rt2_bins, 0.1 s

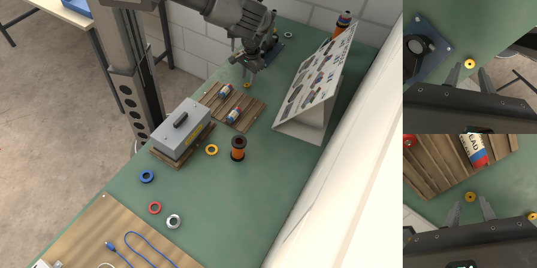R 408 39 854, 0 0 -100, -82 57 0, 42. L 328 226 854, 0 0 -100, -97 -26 0, 40. Base. Camera 493 -860 1708, -19 54 -82, 96 27 -4

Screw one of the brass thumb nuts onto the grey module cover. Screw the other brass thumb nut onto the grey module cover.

0 128 129 120 128 128 128 158 128 129 120 128 128 128 161 128 128 128
